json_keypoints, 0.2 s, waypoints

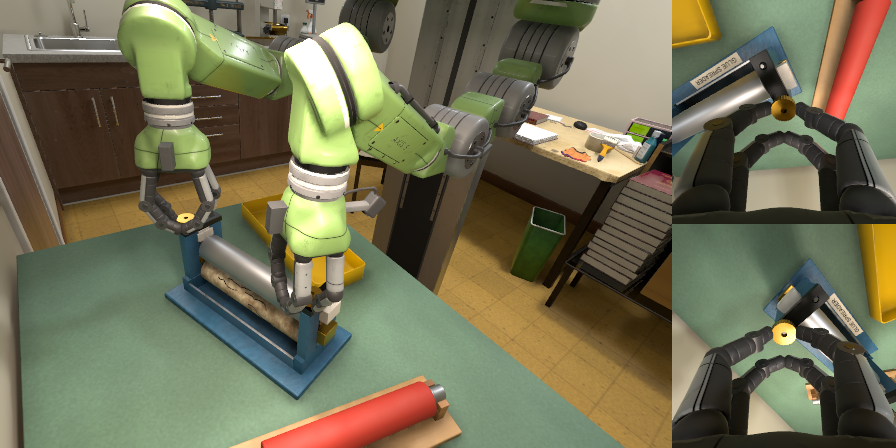R 699 -111 1019, 5 5 -100, -72 69 0, 21, tips 18 -18 146, 18 19 146, -18 5 142, -18 -5 142. L 701 119 1018, 6 -4 -100, 47 88 0, 21, tips 18 18 147, 18 -19 146, -18 -5 142, -18 6 142. Base. Camera 955 312 1336, -72 -43 -54, -57 81 11
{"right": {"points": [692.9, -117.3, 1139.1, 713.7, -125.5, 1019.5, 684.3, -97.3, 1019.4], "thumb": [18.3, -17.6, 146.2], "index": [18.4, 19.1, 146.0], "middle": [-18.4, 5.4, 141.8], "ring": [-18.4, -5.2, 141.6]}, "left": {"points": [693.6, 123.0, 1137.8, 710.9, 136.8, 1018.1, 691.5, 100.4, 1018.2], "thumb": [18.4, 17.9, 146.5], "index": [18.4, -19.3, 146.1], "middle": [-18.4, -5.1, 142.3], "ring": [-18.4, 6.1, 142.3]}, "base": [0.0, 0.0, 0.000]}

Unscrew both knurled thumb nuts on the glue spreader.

{"right": {"points": [687.6, -114.9, 1140.2, 702.3, -110.2, 1020.5, 677.9, -103.3, 1020.5], "thumb": [18.3, 1.4, 138.2], "index": [18.4, -6.9, 135.0], "middle": [-18.4, -5.6, 135.8], "ring": [-18.4, 6.8, 135.6]}, "left": {"points": [693.8, 127.7, 1138.5, 702.5, 140.6, 1018.8, 702.5, 114.1, 1018.9], "thumb": [18.4, 1.1, 139.5], "index": [18.4, 2.7, 137.1], "middle": [-18.4, 3.9, 137.3], "ring": [-18.4, -2.9, 137.3]}, "base": [-0.1, 0.1, 0.000]}
